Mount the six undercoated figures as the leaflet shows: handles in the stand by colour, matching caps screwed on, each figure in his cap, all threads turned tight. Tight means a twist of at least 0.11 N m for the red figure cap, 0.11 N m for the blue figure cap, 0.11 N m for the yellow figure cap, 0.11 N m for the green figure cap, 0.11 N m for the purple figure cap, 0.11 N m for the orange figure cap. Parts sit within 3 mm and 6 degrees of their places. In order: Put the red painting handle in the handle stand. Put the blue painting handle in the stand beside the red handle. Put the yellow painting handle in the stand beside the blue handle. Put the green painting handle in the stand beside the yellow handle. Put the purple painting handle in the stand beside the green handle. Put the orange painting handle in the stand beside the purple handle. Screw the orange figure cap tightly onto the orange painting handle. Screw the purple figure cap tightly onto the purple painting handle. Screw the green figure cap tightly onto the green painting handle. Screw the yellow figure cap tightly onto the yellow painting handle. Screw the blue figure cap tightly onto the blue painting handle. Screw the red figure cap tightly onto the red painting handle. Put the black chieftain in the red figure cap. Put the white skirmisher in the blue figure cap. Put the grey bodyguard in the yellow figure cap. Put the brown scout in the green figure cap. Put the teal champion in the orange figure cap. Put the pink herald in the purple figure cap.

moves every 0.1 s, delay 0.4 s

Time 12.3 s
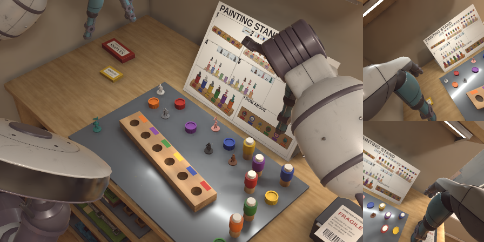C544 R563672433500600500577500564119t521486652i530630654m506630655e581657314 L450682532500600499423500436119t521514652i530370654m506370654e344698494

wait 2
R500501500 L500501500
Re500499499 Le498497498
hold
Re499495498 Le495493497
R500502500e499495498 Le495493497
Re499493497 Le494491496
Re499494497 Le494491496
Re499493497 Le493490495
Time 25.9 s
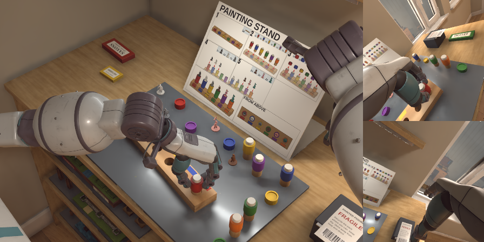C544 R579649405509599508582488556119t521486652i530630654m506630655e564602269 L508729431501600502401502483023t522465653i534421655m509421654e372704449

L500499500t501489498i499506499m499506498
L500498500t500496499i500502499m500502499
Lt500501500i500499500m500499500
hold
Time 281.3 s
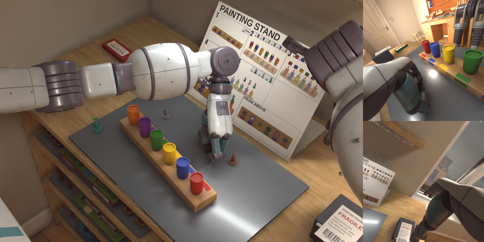C544 R579649405509599508582488556119t521486652i530630654m506630655e564602269 L518747471480598491474504596020t524470633i525413635m508446593e426678461

hold
L500501500t499497501i500504500
L500500500t500494501i501507500
Lt500490501i501510500
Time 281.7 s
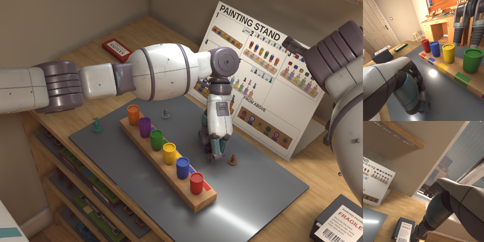C544 R579649405509599508582488556119t521486652i530630654m506630655e564602269 L518747471480598492474503596020t525470632i525413635m508446593e426678461

Lt500490500i501505500
Li501505500
Lt500504499i500502499m500500498
Lm500500497
Lt500503499i500503499m500500496
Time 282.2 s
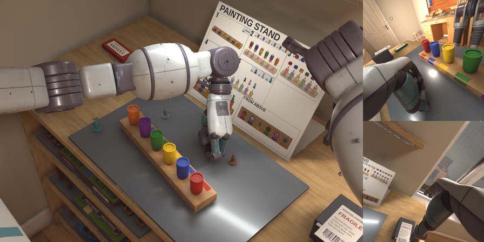C544 R579649405509599508582488556119t521486652i530630654m506630655e564602269 L518747471480598492474503596012t525465633i526420635m508446593e425678461

Lm500500496
Li500501500
Lt500499501i500501500
hold
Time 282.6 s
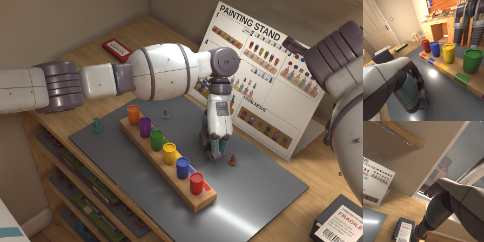C544 R579649405509599508582488556119t521486652i530630654m506630655e564602269 L518747471480598491474503596009t525464632i526424635m508446591e426679461

Lt500499500
Lt500498500i501502500
Lm500500499
Li500502499
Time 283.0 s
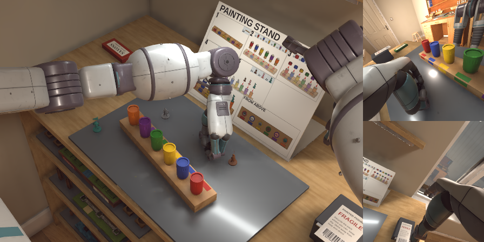C544 R579649405509599508582488556119t521486652i530630654m506630655e564602269 L518747471480598491474504596008t524464633i527425635m508446587e426679461

Li500503499
Lt500498499
hold
hold
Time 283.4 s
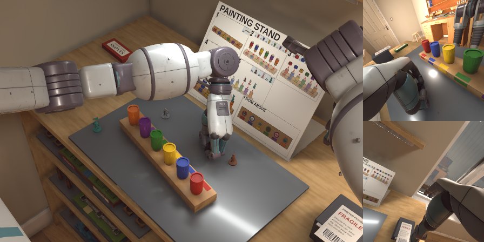C544 R579649405509599508582488556119t521486652i530630654m506630655e564602269 L518747471480598491474504596008t525464633i527426636m508446587e426678461

L500500500
L500499500
L500497500
L500494500
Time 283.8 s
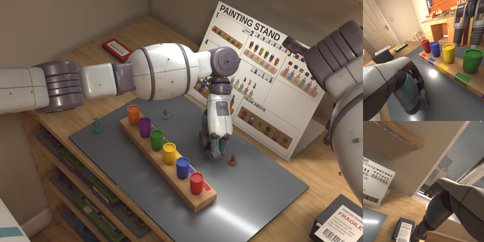C544 R579649405509599508582488556119t521486652i530630654m506630655e564602269 L518747471480598491474504596007t525464633i527426636m508446586e426678461

L500490499500499500500
L500486498500497500500
L499481497500492500500
L498477495500486500500
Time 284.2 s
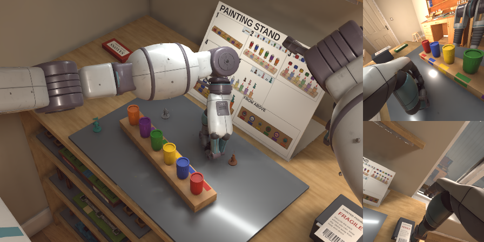C544 R579649405509599508582488556119t521486652i530630654m506630655e564602269 L518747471480598491474504596007t525463633i527426636m508446586e425678462

L496475491500478500500
L495475486499471499500
L495478484499465499500e445517503
L494481482499462499500
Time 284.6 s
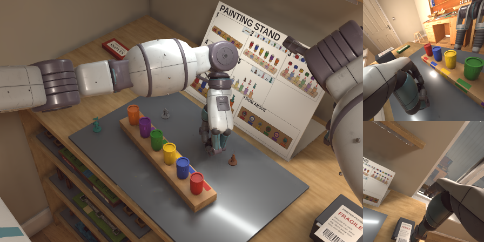C544 R579649405509599508582488556119t521486652i530630654m506630655e564602269 L518741470481598490469503595007t525463633i527426636m508446586e422679463

L494484481499460499500
L494487480499460499500
L494489481500459499500
L495490481500459499500
